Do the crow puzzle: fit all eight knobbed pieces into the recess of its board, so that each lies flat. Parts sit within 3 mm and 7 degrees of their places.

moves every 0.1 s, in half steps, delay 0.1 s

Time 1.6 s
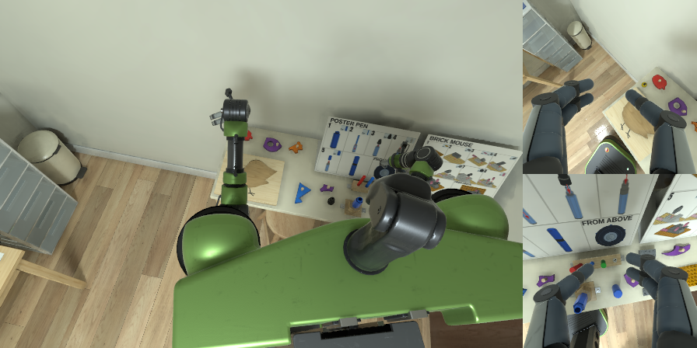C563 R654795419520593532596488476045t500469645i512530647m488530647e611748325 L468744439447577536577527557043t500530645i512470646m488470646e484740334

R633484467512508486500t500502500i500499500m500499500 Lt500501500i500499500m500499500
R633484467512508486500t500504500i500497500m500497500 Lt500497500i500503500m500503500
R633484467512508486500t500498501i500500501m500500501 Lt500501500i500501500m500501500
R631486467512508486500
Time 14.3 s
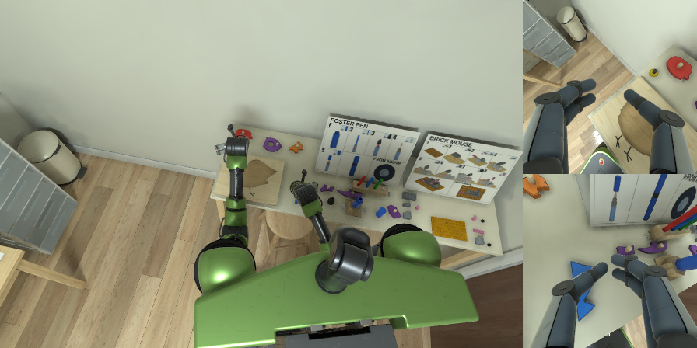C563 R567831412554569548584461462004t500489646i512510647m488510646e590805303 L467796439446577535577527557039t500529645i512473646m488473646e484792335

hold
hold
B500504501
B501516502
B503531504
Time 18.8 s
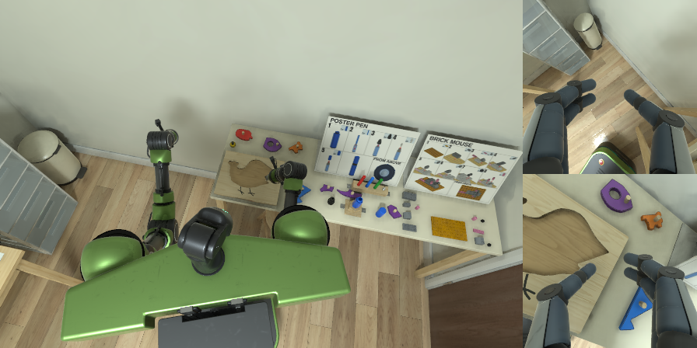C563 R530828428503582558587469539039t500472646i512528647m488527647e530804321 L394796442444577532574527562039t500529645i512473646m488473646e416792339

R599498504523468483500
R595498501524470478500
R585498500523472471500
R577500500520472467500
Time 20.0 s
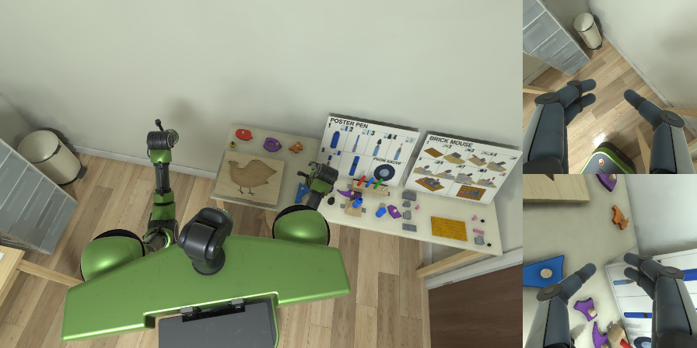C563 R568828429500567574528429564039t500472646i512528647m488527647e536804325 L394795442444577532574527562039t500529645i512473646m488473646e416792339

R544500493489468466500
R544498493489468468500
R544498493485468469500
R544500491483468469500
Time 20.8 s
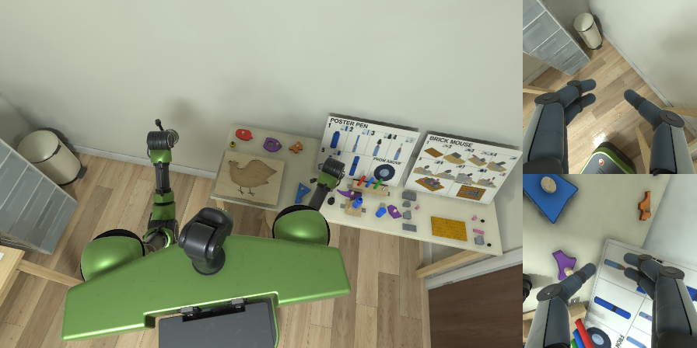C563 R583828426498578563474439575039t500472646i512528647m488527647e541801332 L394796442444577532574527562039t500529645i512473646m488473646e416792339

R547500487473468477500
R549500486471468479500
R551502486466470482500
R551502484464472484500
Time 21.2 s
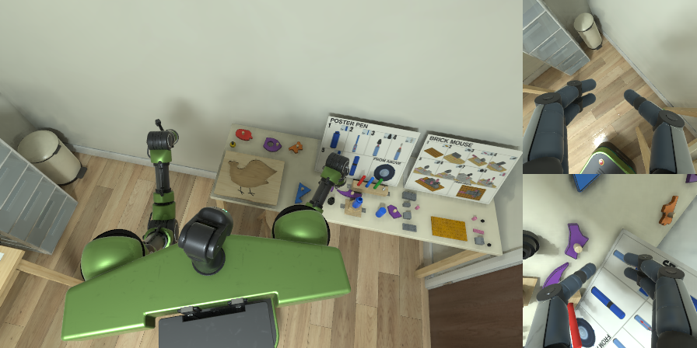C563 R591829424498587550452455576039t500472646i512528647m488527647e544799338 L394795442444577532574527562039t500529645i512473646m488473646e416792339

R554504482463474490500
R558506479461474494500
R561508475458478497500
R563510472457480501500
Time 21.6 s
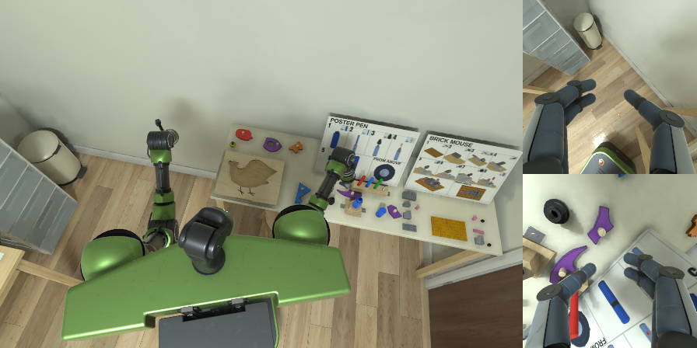C563 R601831421497596529437476574039t500472646i512528647m488527647e550795345 L394796442444577532574527562039t500529645i512473646m488473646e416792339

R564514468459484505500
R564518466460484508500
R559524463471476503500
R552528464487468496500
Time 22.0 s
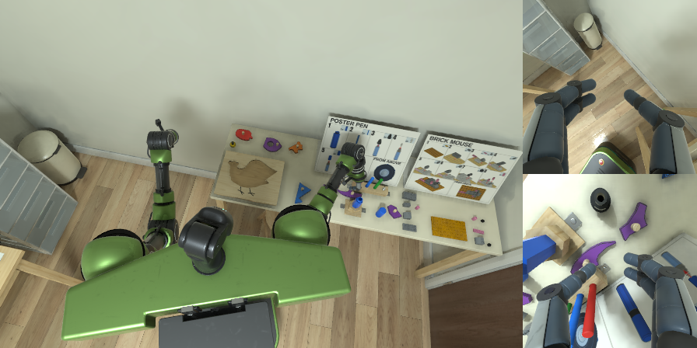C563 R612833416493600504430492570039t500472646i512528647m488527647e557789353 L394795442444577532574527562039t500529645i512473646m488473646e416792339

R541530470497468491500
R530526478501472492500
R516516488503482494500
hold
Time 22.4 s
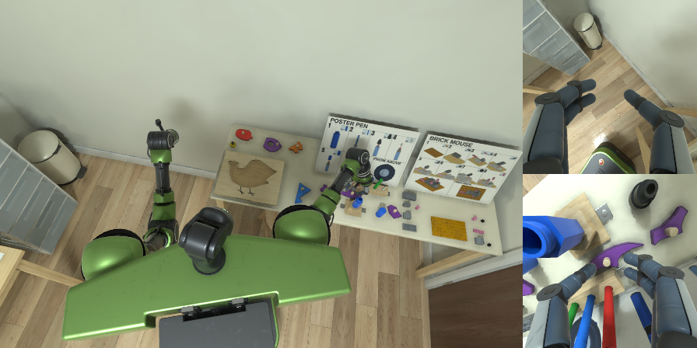C563 R620839410495600497418497557039t500472646i512528647m488527647e559789352 L394795442444577532574527562039t500529645i512473646m488473646e416792339

hold
hold
hold
hold
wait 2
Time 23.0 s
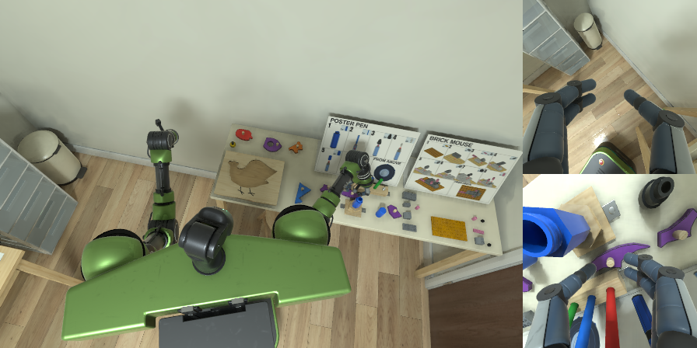C563 R621840410496600498416498554039t500472646i512528647m488527647e558790350 L394795442444577532574527562039t500529645i512473646m488473646e416792339

hold
hold
R496498497
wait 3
R498508498500498500500t500505500i500495500m500496500
R498520498t500506500m500495500
R498528498500496500500t500506500i500495500
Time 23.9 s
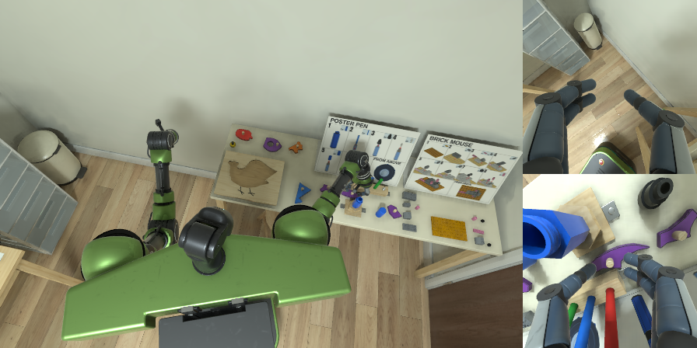C563 R621840410496600498416498554038t500472646i512527647m488527647e558790350 L394795442444577532574527562039t500529645i512473646m488473646e416792339

R498530498t500506500i500495500m500495500
R498524498t500506500i500495500m500495500
R498516498t500506500i500495500m500495500
R500508498t500506500i500495500m500495500
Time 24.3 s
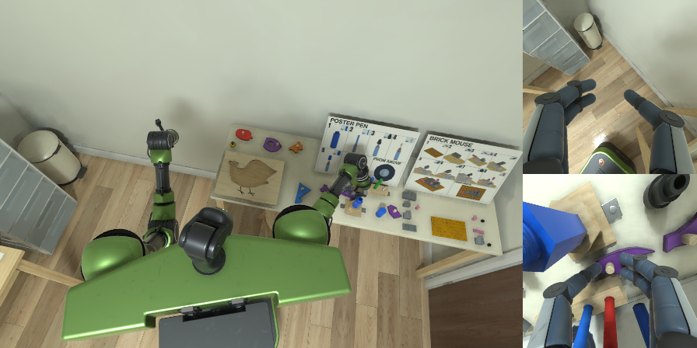C563 R621845410496600497415498552023t500480646i512520647m488521647e558790350 L394795442444577532574527562039t500529645i512473646m488473646e416792339

Rt500506500i500495500m500495500
Rt500505500i500495500m500495500
Ri500494500m500495500
Rm500495500
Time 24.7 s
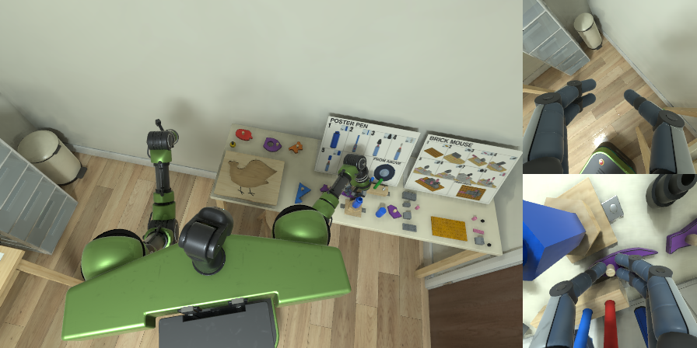C563 R621847410496600498415498552011t500487646i512515647m488515647e558790350 L394795442444577532574527562039t500529645i512473646m488473646e416792339

Rt500503498i500499499m500499499
Rt500507497i500498498m500497498
R498496498t500509496i500497497m500495497
R498492498i500496498
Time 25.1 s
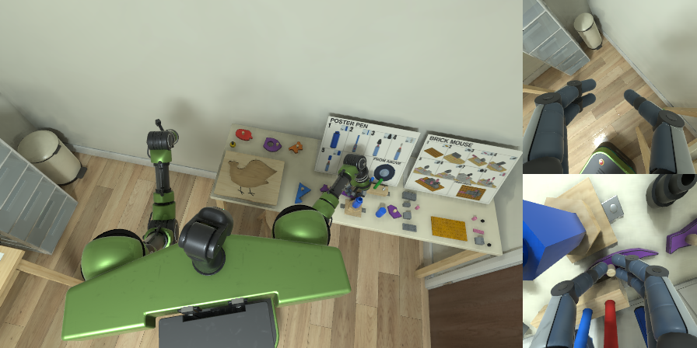C563 R621847410496600498415498552006t500489645i512511646m488514647e558790350 L394795442444577532574527562039t500529645i512473646m488473646e416792339

R498486498m500492497
R498476498t500505498
R498468498m500491497
R498464498
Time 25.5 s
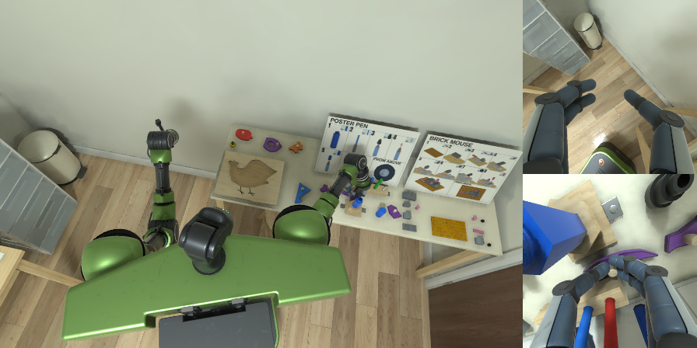C563 R621845410496600498415498552003t500492644i512507644m488515646e558790350 L394795442444577532574527562039t500529645i512473646m488473646e416792339

R498468498
R498478498
hold
hold
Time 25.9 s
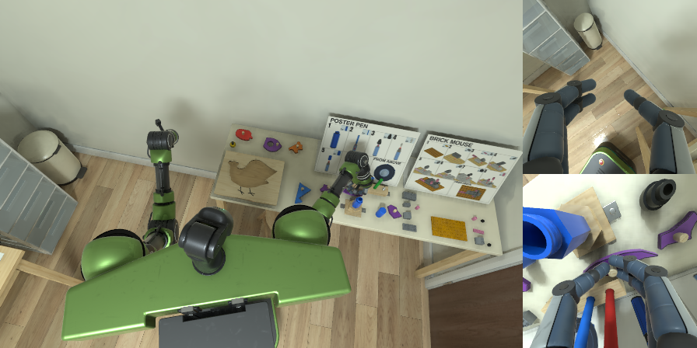C563 R621840410496600498415498552002t500492644i512507644m488515646e558790350 L394795442444577532574527562039t500529645i512473646m488473646e416792339

hold
L498498498
R498490498e500492502 L498492498e500492502
R498480498e500482502 L498480498e500480502
R498464498e500466502 L498466498e500466502
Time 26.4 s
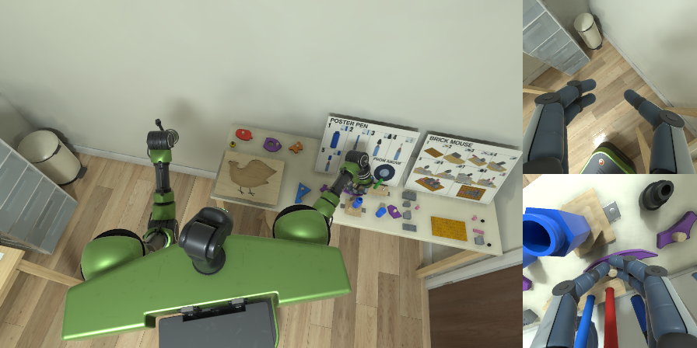C563 R621839410496600498415498552002t500492644i512507644m488515646e558790350 L394795442444577532574527562039t500529645i512473646m488473646e416792339

R498452498t500504499m500490497e500454502 L498452498e500454502
R498438498e500448502 L499440496e499446506
R498436498e501446504 L499438496e499444506
R498438498e501446504 L498438498e499444506
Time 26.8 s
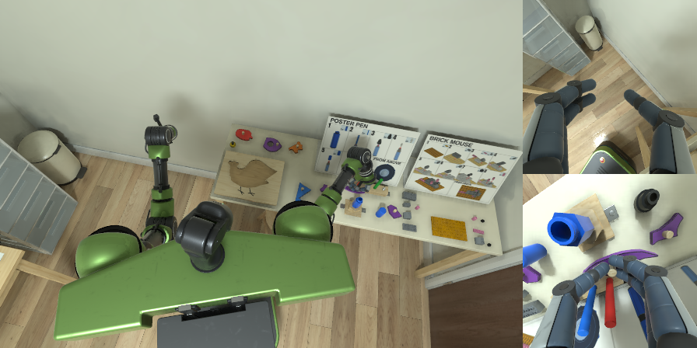C563 R621831410496600498415498552003t500491645i512507644m488514647e558784350 L394787442444576533574527562039t500529645i512473646m488473646e416785339

R498442498e500446502 L498442498e499446504
R498446498e500446502 L498448498e500446502
R498446498e500446502 L498450498e500446500
R498446498e500446502 L498448498e500446502
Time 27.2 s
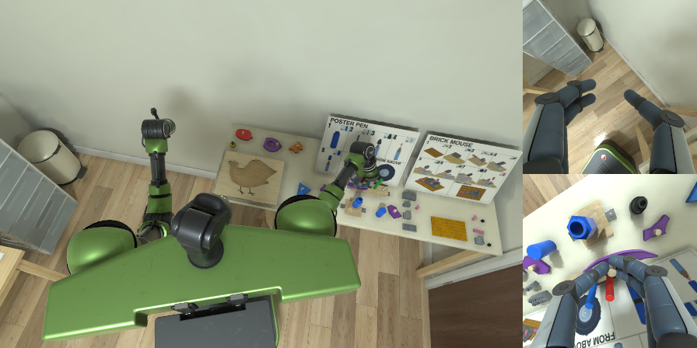C563 R621821410496600498415498552003t500491645i512507644m488514647e558775350 L394777442444577532574527562039t500529645i512473646m488473646e416776340

R498446498e500446502 L498446498e500446502
R498446498e500446502 L498446498e500446502
R498444498e500446502 L498446498e500446502
R498444498e500446502 L498446498e500446502
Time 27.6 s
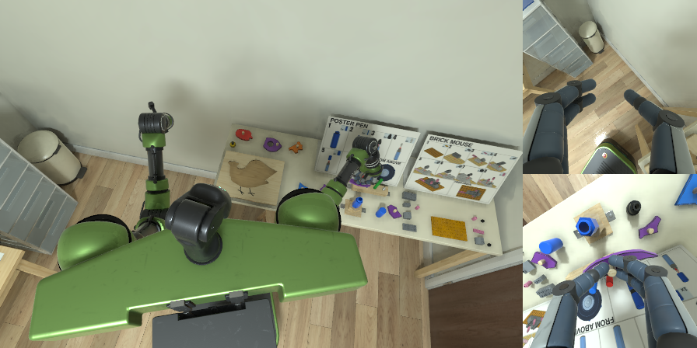C563 R621812410496600498415498552003t500491645i512507644m488514647e558766350 L394768442444577532574527562039t500529645i512473646m488473646e416767339

R498444498e500446502 L498446498e500446502
R498446498e500446502 L498446498e500446502
R498448498e500446502 L498450498e500448500
R498458498e500446502 L497458495e500450498
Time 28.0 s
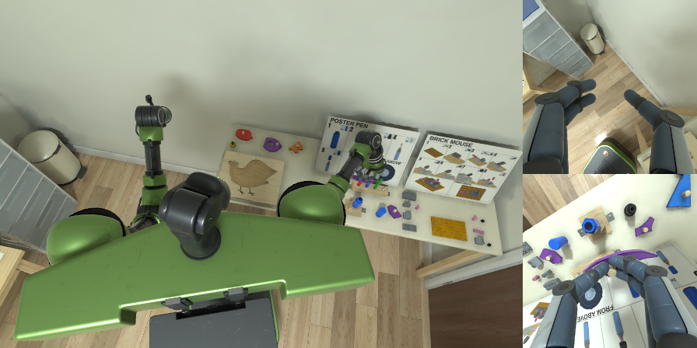C563 R621803410496600498415498552003t500491645i512507644m488514647e558757350 L394759443444577532574527562039t500529645i512473646m488473646e416758340

R498470498e500458502 L497472495e501462496
hold
hold
hold
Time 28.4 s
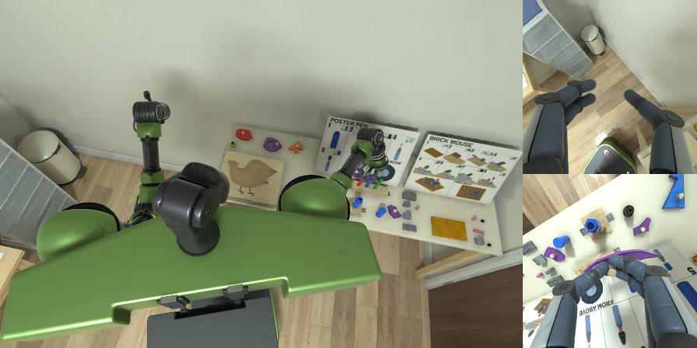C563 R621799410496600497415498552003t500491645i512507644m488514647e558749350 L394755442444577532574527562039t500529645i512473646m488473646e416751339

R478490500
R455484501502496500500 L498496498
R425480502502494500500
R402478502502492498500
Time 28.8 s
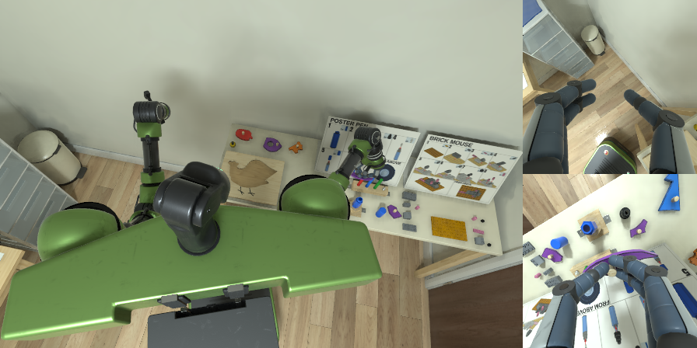C563 R617798410496600498414498551003t500491645i512507644m488514647e556750349 L394755442444576532574527562039t500529645i512473646m488473646e416751339

R382480505502492500500
R371482505502490500500
R367486507502490500500
R368488505504490501500
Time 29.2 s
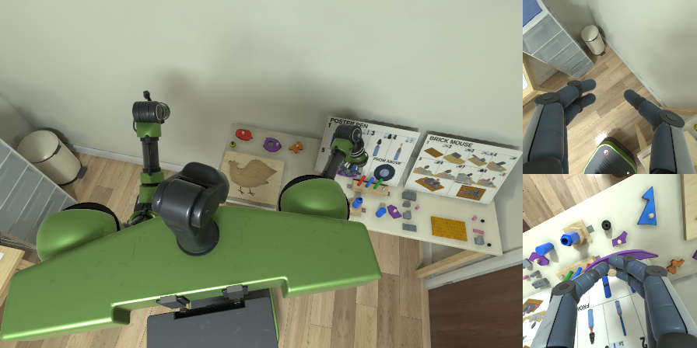C563 R597795412497600499412498547003t500491645i512507644m488514647e547755345 L394754442444577532574527562039t500529645i512473646m488473646e416751339

R368492505506486499500
R366494505511484498500i500499500m500490496
R366498505512482498500
R366500505514480498500
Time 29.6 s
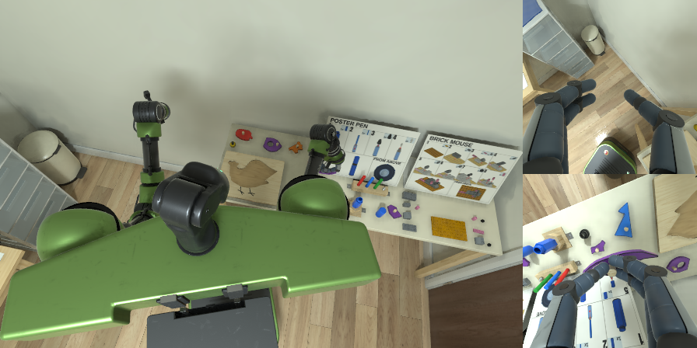C563 R574794413499600503408497539003t500491645i512507644m488514647e537759339 L394754442444577532574527562039t500529645i512473646m488473646e416751339

R366504505516480501500
R366508505514480500500
R368512505514482502500
R369516505512484504500
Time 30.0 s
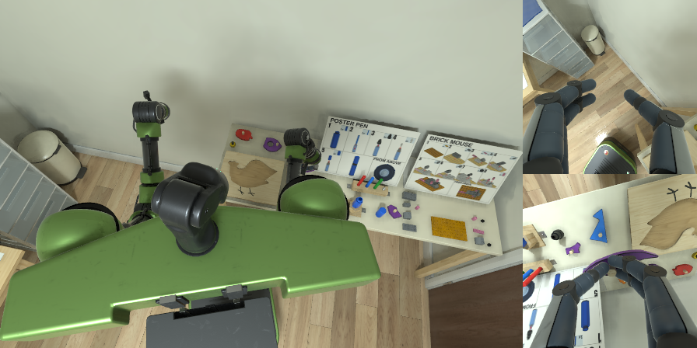C563 R551795415499599511404496528002t500491645i512506644m488514646e530762331 L394754442444577532574527562039t500529645i512473646m488473646e416751339

R369520505509486506500
R371526505507488507500
R373536506505490507500
R377546506501492508500
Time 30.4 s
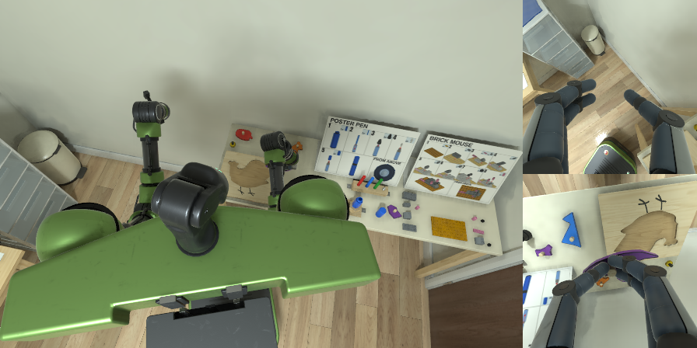C563 R529799417495599517402492520002t500491645i512506644m488514646e526762327 L394754442444577532574527562039t500529645i512473646m488473646e416751339

R383558507495496507500
R392572507489498504500
R408586505484504501500
R422598506482506497500
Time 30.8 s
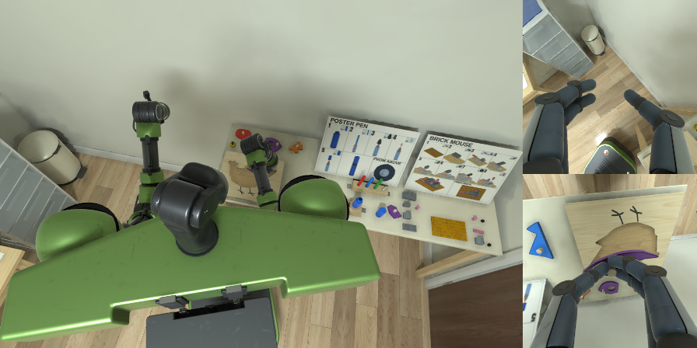C563 R509809418493599513402490518002t500491645i512506644m488514646e522761331 L394754442444577532574527562039t500529645i512473646m488473646e416751339

R443608503486502498500
R457612501494496499500
R474604498
R486590498502494502500
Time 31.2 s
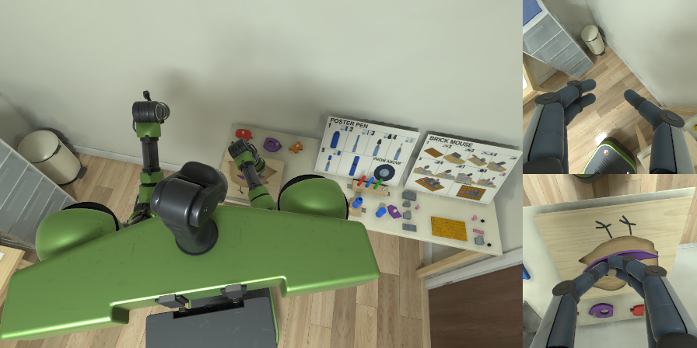C563 R499828419494600505402493519002t500491645i512506644m488514646e517758339 L394755443444577532574527562039t500529645i512473646m488473646e416751339

R494568497
R498550498
R500530498
hold
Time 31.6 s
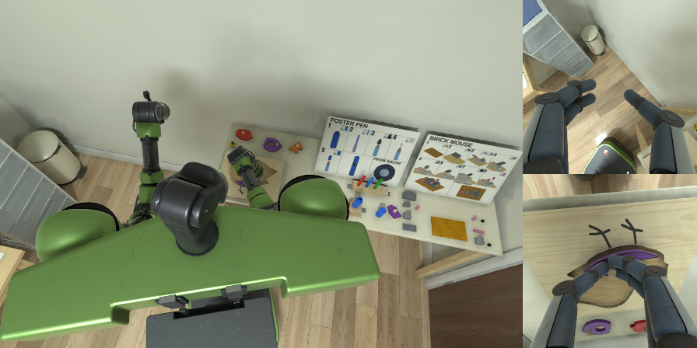C563 R498840419493600506402492517002t500491645i512506644m488514646e515757342 L394754442444577532574527562039t500529645i512473646m488473646e416751339

hold
hold
R500498498
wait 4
R502498500
hold
hold
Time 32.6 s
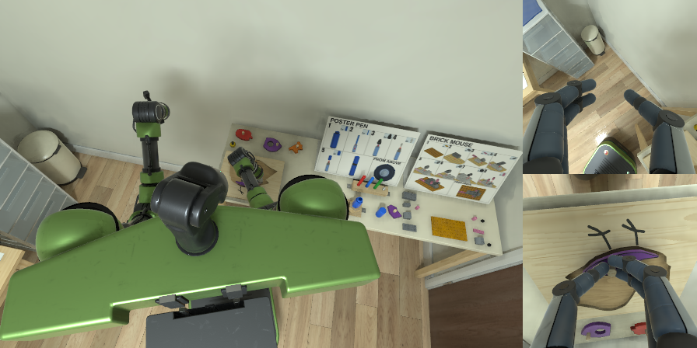C563 R498841419493600506402492517002t500491645i512506644m488514646e515757342 L394754442444577532574527562039t500529645i512473646m488473646e416751339

hold
R502500498498500500500
R502504498496498499500
R502506498496498499500
R500508498
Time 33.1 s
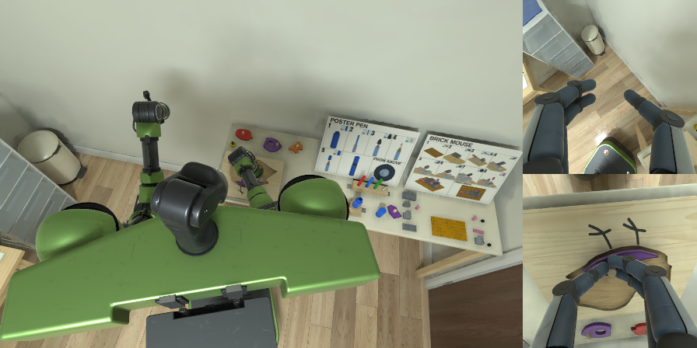C563 R498842419493600505402493517002t500491645i512506644m488514646e515757343 L394754442444577532574527562039t500529645i512473646m488473646e416751339

R500510498
R500510498
R501510496
R500508498
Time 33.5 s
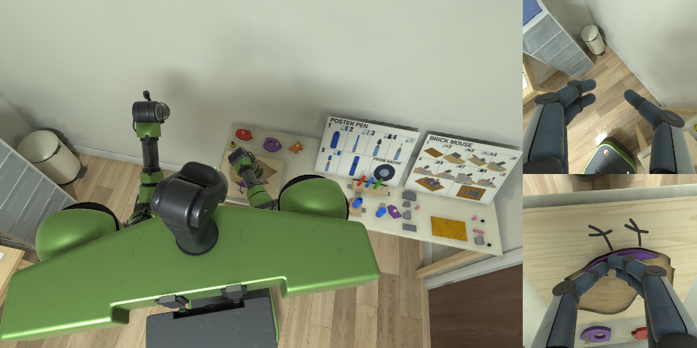C563 R498844419493600504402493516002t500491645i512506644m488514646e514756344 L394754442444577532574527562039t500529645i512473646m488473646e416751339

R501506496
hold
R501502496
R501502496
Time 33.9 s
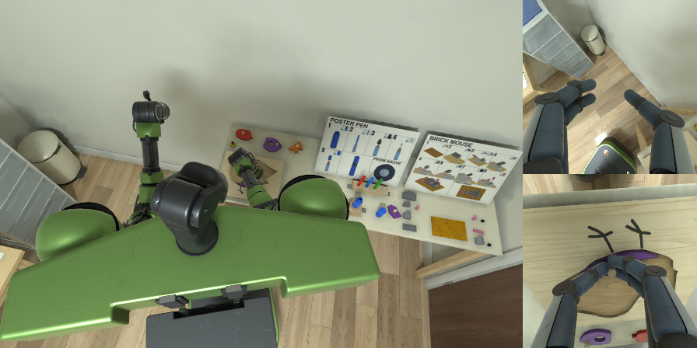C563 R498845419493600504402493516002t500491645i512506644m488514646e514756345 L394754442444577532574527562039t500529645i512473646m488473646e416751339

hold
hold
R500502498
hold
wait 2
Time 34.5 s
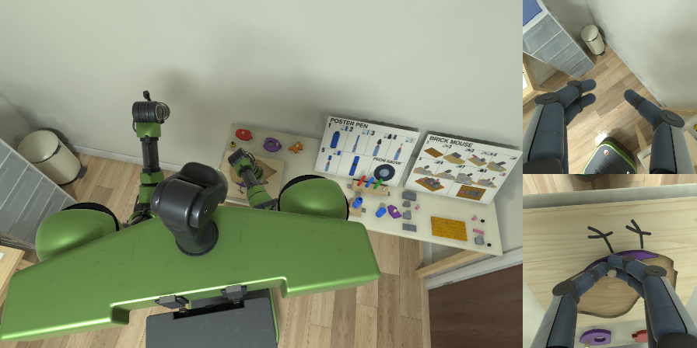C563 R498845419493600504402493516002t500491645i512506644m488514646e514756345 L394754442444577532574527562039t500529645i512473646m488473646e416751339

R500502498500502500500t500502499m500495498
Rt500501500m500499500
Rt500498500i500502500m500501500
R500496498500502500500t500497500i500503500m500503500
R500480498t500496500i500505500m500504500
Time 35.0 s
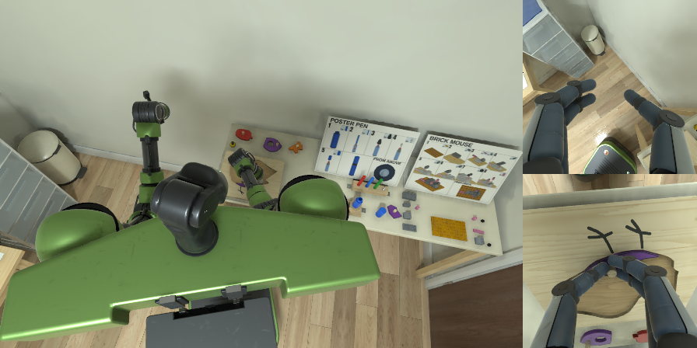C563 R498845419494600504402493517004t500490645i512507644m488515647e514756345 L394754442444577532574527562039t500529645i512473646m488473646e416751339

R502460498500502500500t500489500i500510501m500508500
R502444500498512502500t500483500i500517502m500514500
R504438499495524503500i500515502m500509500
R506434499493534507500i500511502
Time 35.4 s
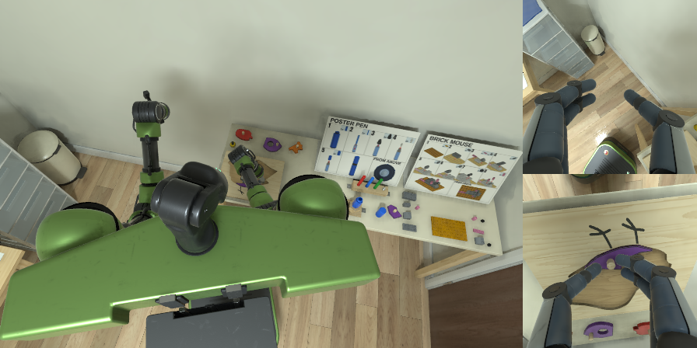C563 R498839419493600504403493521029t500476645i512519645m488525647e515757343 L394754442444577532574527562039t500529645i512473646m488473646e416751339

R509434497494540509500
R511434498506538515500
R513436496517532519500
R517438495527528523500i500501500
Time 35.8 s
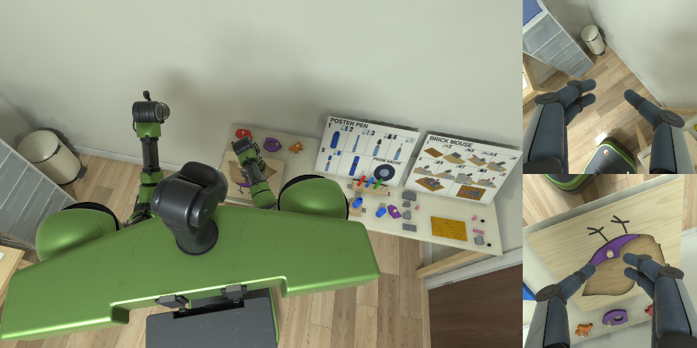C563 R499828419488599506410486542039t500471645i512527647m488528647e517757343 L394755443444577532574527562039t500529645i512473646m488473646e416751339

R519440493529528523500
R523442494527530523500
R525444494525532522500
R529446497523534522500
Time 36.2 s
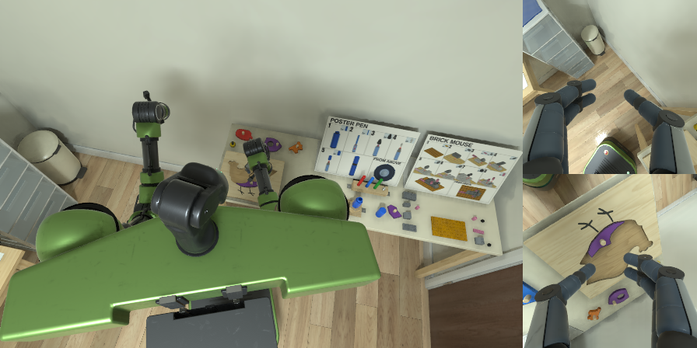C563 R502817419478594525421467553040t500471645i512527647m488528647e522761332 L394754442444577532574527562039t500529645i512473646m488473646e416751339

R531450497521536522500
R535452496519536523500
R539456496517538523500
R541460495515538523500
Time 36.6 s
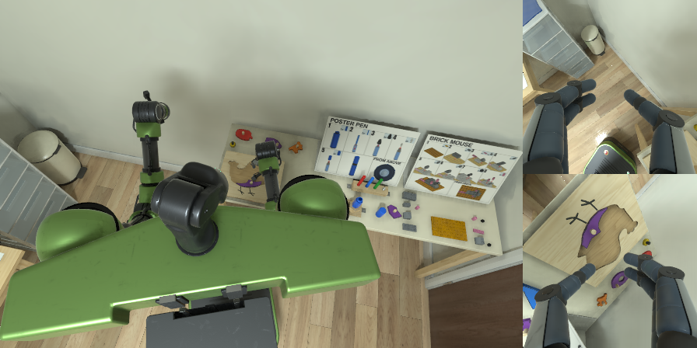C563 R508809419473587541439451563040t500471645i512528647m488528647e526763323 L394754442444577532574527562039t500529645i512473646m488473646e416751339

R543462497513540522500
R543466497511540522500
R545468497509542522500
R547472497507542521500
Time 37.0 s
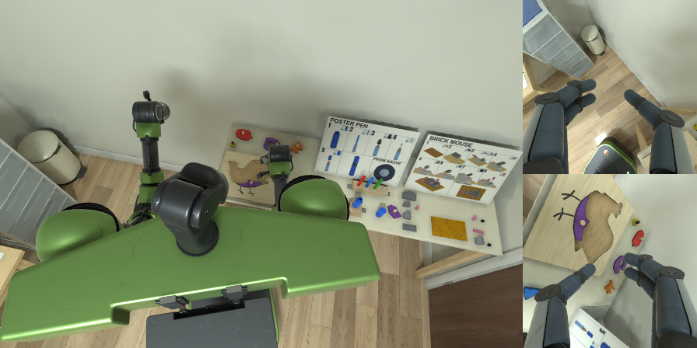C563 R515803419473580554463440570040t500471645i512528647m488528647e528764317 L394754442444577532574527562039t500529645i512473646m488473646e416751339

R549476496505542521500
R551478496504540523500
R553480496502540523500
R555482499502542523500
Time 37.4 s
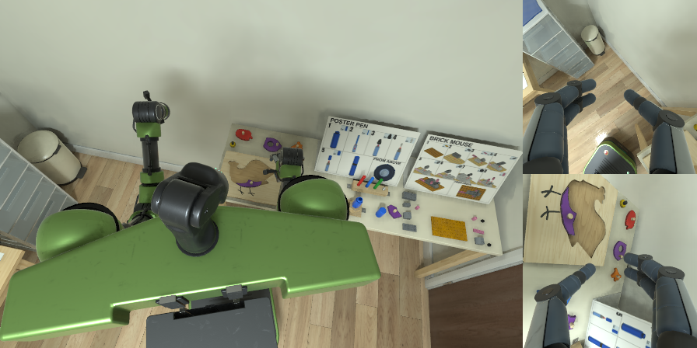C563 R524798419477575562489434575040t500471645i512528647m488528647e529764313 L394754442444577532574527562039t500529645i512473646m488473646e416751339

R555484499500542522500
R555486499498542522500
R555488497498540524500
R557488497498540524500
